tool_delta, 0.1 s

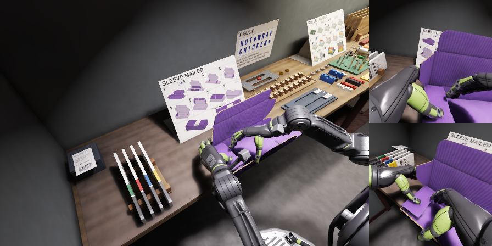R 189 598 452, -28 91 -29, -72 0 69, 92, tips 15 -7 124, 21 101 125, 4 100 125, -13 101 122, -28 100 104. L 98 598 468, 40 63 67, 73 23 -64, 93, tips 16 6 124, 22 -102 125, 4 -103 125, -13 -104 121, -28 -101 104. Base. Camera 1495, -5 69 73, 100 7 0

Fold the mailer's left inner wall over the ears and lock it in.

R503504518500503500501t500500500i500500500m500500500r500500500l500501501 L499501501500500501499t497499500i500501500m500500500r500500500l499499500 B500500500
